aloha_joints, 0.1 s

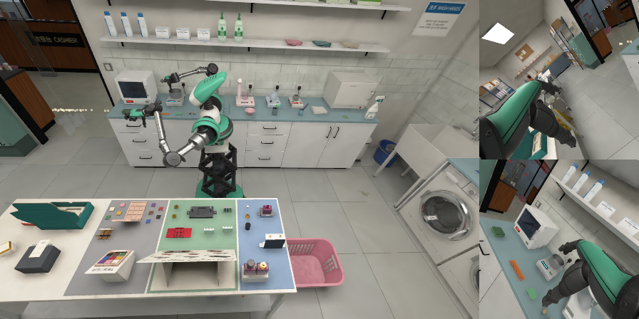R joints 12 126 17 127 71 -93 95, 419 -402 1260, 24 -35 -91, 51 -75 42, 96, tips 15 -12 123, 23 106 124, 6 106 125, -10 40 66, -22 39 60. L joints 75 53 -30 124 57 -91 40, 492 189 1271, 42 -7 -91, -89 16 -42, 96, tips 15 12 123, 23 -106 124, 6 -106 125, -10 -40 66, -21 -39 60. Torso joints 290. Base. Camera -138 1335 2032, -5 -72 -69, -100 2 5
[1.314, 0.928, -0.519, 2.161, 0.989, -1.583, 0.696, 1.00, 0.015, 0.012, 0.123, 0.023, -0.106, 0.124, 0.006, -0.106, 0.125, -0.010, -0.040, 0.066, -0.021, -0.039, 0.060, 0.212, 2.194, 0.302, 2.215, 1.245, -1.616, 1.654, 1.00, 0.015, -0.012, 0.123, 0.023, 0.106, 0.124, 0.006, 0.106, 0.125, -0.010, 0.040, 0.066, -0.022, 0.039, 0.060, 0.290, 0.000, 0.000, 0.000]

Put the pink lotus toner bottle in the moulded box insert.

[1.314, 0.929, -0.518, 2.163, 0.990, -1.584, 0.697, 1.00, 0.015, 0.012, 0.123, 0.023, -0.106, 0.124, 0.006, -0.106, 0.125, -0.009, -0.040, 0.066, -0.021, -0.039, 0.060, 0.216, 2.193, 0.300, 2.217, 1.245, -1.617, 1.654, 1.00, 0.015, -0.012, 0.123, 0.023, 0.106, 0.124, 0.006, 0.106, 0.125, -0.010, 0.040, 0.066, -0.021, 0.039, 0.060, 0.290, 0.021, 0.000, 0.000]
